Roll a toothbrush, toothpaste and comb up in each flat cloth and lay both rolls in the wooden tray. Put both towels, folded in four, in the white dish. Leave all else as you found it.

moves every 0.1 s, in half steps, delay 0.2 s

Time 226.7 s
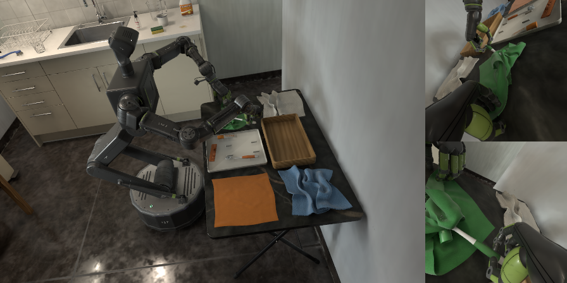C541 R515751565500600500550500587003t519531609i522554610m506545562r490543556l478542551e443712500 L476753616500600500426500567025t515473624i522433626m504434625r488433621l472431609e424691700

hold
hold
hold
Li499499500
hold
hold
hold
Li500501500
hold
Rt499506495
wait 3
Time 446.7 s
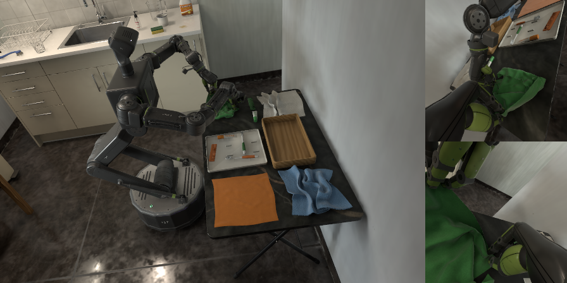C541 R495753607501600501540499591000t515536625i525549625m507551627r490540566l478539559e450707517 L462735624500600500418500557000t514461625i524452625m507450626r490457556l478459551e413691708

Rt501516494i497493497m499491495r500500497l501500498
Rt502520494i497492497m499490495
Rm499490495r500500497l501501497
Rr500500497
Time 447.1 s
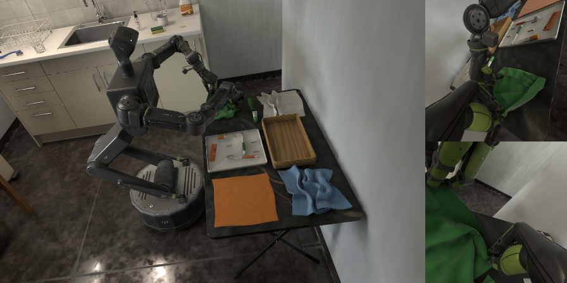C541 R495753607501600501540499591000t515536625i524547625m507550626r490540564l479539558e450707517 L462735624500600500418500557000t514461625i524452625m507450626r490457556l478459551e413691708

Rr500500497l501500498
Rt502519493r500500497l500500498
Rr500500497l500500498
Rl500500498
Rr500501497l500501498
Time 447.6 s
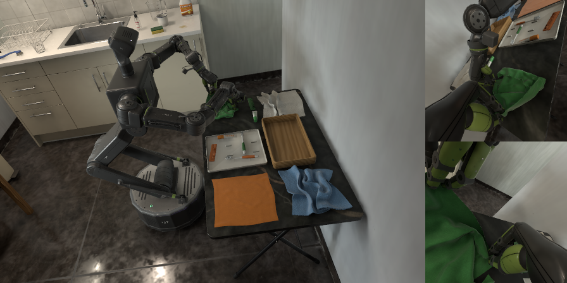C541 R495753607501600501540499591000t515537625i524548625m507550626r490540559l479540554e450707517 L462735623500600500418500557000t514461625i524452625m507450626r490457556l478459551e413691708

Rl500501498
R498496496
R497488497r499501499l500501499
R499480499l500501499
R499476499r499501499
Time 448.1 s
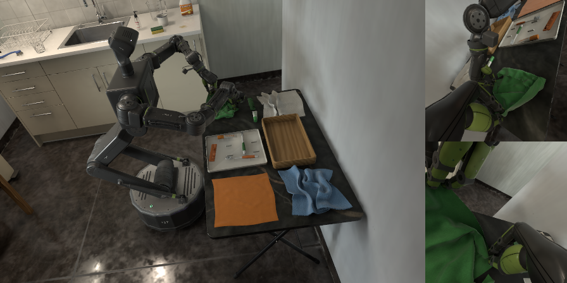C541 R495753607500600501540499591000t515537625i524548625m507550626r491541557l479541552e450707517 L462735623500600500418500557000t514461625i524452625m507450626r490457556l478459551e413691708

R499478499r500502499
R499480499
R499480499
R497478500
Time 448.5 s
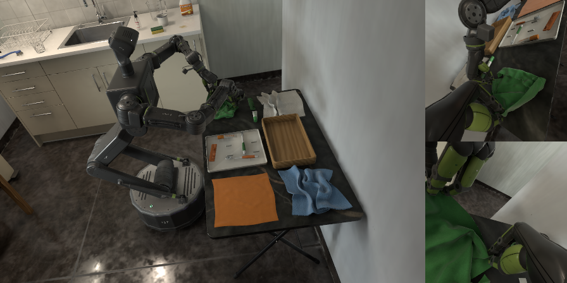C541 R495749607501600501540499591000t515537625i524548625m507550626r490542556l478542551e450705517 L462735623500600500418500557000t514461625i524452625m507450626r490457556l478459551e413691708

R497478500
R499480499
R497486497
hold
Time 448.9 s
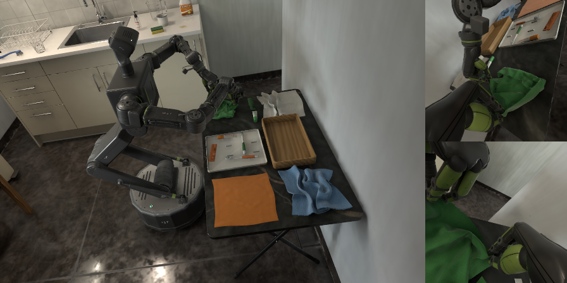C541 R495745607501600501540499591000t515537625i524548625m507550626r490543556l478542551e450703517 L462735623500600500418500557000t514461625i524452625m507450626r490457556l478459551e413691708

R500498497
hold
hold
R497480483500506500500 L501486499
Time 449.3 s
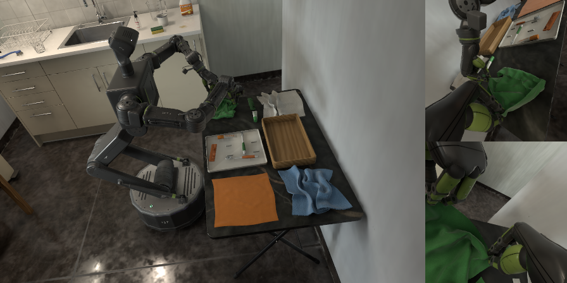C541 R495744607501600501540499591000t515537625i524548625m507550626r490543556l478542551e450702517 L462735623500600500418500557000t514461625i524452625m507450626r490457556l478459551e413691708

R493460466500512500500 L507474498
R493450461500516500500 L510468498
R495454462500516500500 L510468498
R495456465500516500500 L511468500
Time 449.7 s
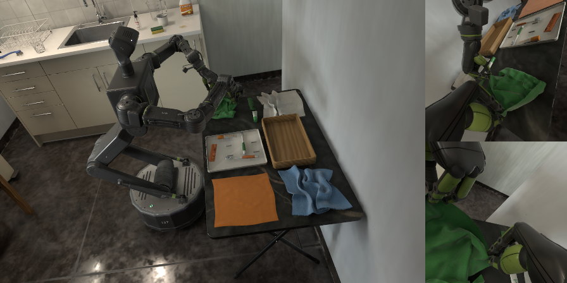C541 R495739602501600501546499589000t515537625i524548625m507550626r490543556l478542551e450699511 L463732624500600500418500557000t514461625i524452625m507450626r490457556l478459551e414690708

R495454465499516501500 L511470500
R496456466499516501500 L513470498
R496458466500516500500e494468475 L514468500
R496458469500516500500e494470478 L514468500e507482496
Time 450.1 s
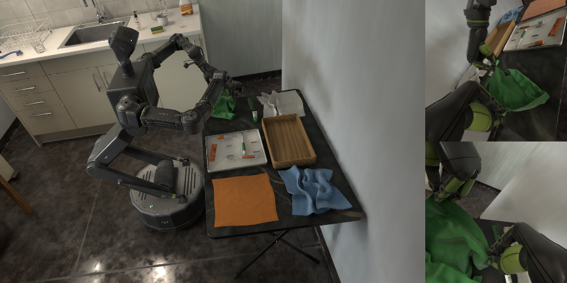C541 R494729595500600500557500582000t515537625i524548625m507550626r490543556l478542551e448694505 L466726624500600500418500557000t514461625i524452625m507450626r490457556l478459551e416688707

R498458470500514500500 L514468500
R498458473500514500500 L516468498
R496462475499516501500 L516470498
R498460476499516501500 L516468498
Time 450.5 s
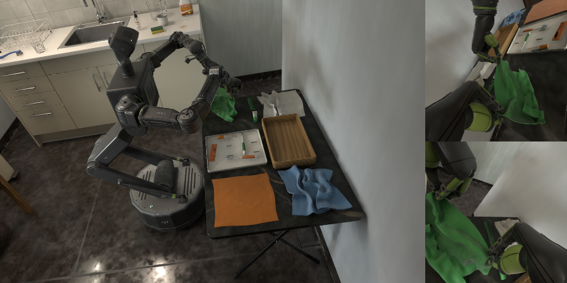C541 R494720588501600500566499575000t515537625i524548625m507550626r490543556l478542551e447689501 L470719624500600500418500557000t514461625i524452625m507450626r490457556l478459551e418684705

R498462476500514500500 L517468499
R497462477500514500500 L517468499
R498464479500514500500 L517468499
R501464479500514500500 L518468498
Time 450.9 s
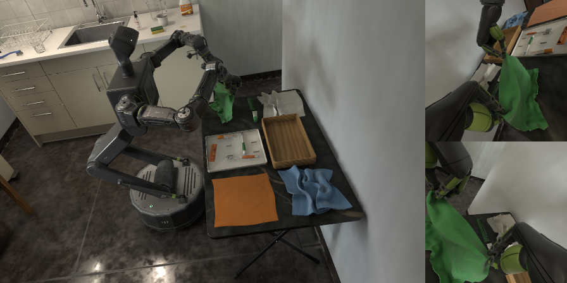C541 R494712583500600500574500567000t515537625i524548625m507550626r490543556l478542551e446684498 L474713624500600500418500557000t514461625i524452625m507450627r490457556l478459551e420682704

R502464480500514500500 L520468499
R501466482500514500500 L521466501
R501466482500514500500 L523466499
R501466482500514500500 L524468501
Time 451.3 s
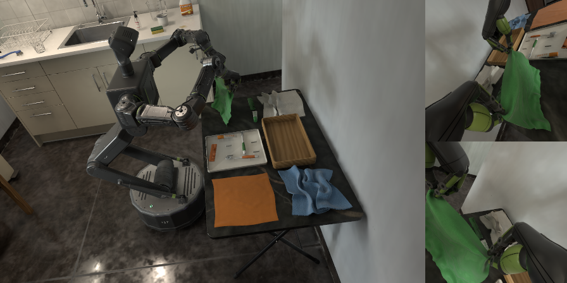C541 R494705579500600500581500559000t515537625i524548625m507550626r490543556l478542551e445680497 L478706624500600500418500557000t514461625i524452625m507450627r490457556l478459551e423680701

R502466480497514500500 L524468501
R504468481497514500500 L524468501
R504468484500514500500e496476502 L526468502
R505468483500514500500e494476500 L528468505
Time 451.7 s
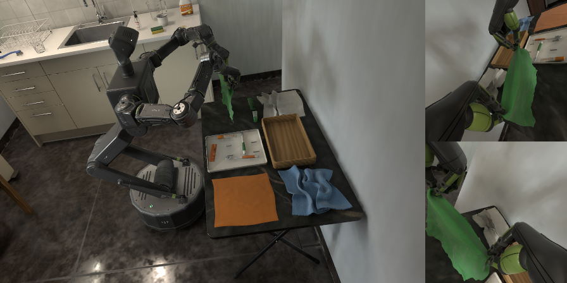C541 R495698576500600500587500550000t515537625i524548625m507550626r490543556l478542551e444676497 L484699623500600500418500558000t514460625i524452625m507449627r490457556l478459551e426677697

R505470480499514499500 L528466505e511478483
R505472483499514499500 L528466505e512478481
R507472484497514500500 L531468505
R508472486499514501500 L531470505
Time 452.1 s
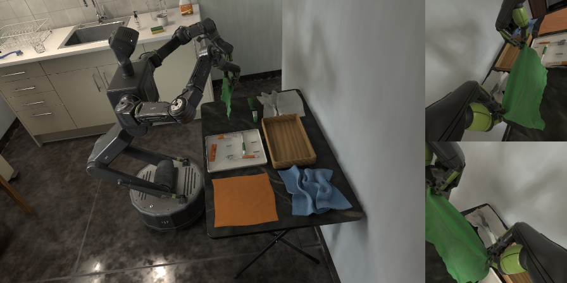C541 R496692574500600501591500541000t516537625i524549625m507550626r490543556l478542551e443671498 L490692623500600499418500558000t514459625i525451625m507449627r490457556l478459551e429673693

R507474487500512500500 L530470506
R503482491499508499500 L517480505i496510496
L506492505
hold
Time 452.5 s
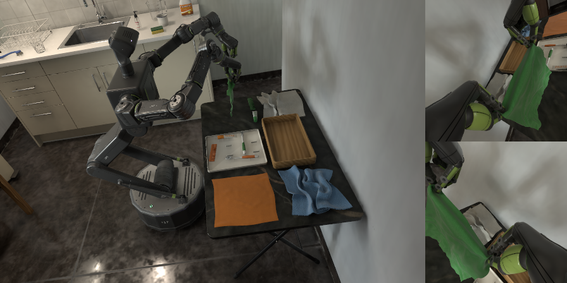C541 R498686572500600501595500532000t516537625i524549625m507549626r490543556l478542551e443668499 L497685623499600499418500558000t514456624i526449626m507452626r490457556l478459551e433670689

hold
R498500493 Lt501487495
hold
hold
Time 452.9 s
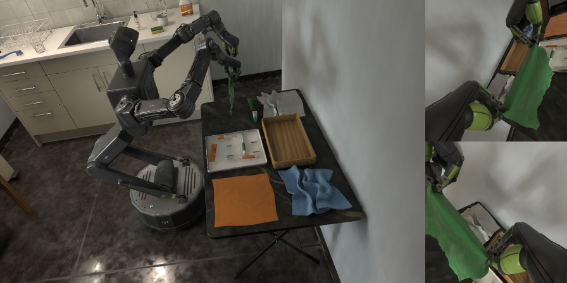C541 R498686572500600500595500531000t516537625i524549625m507549626r490543556l478542551e443668500 L497685623500600499418500558000t515455624i527448626m507452626r490457556l478459551e433670689

hold
hold
hold
hold
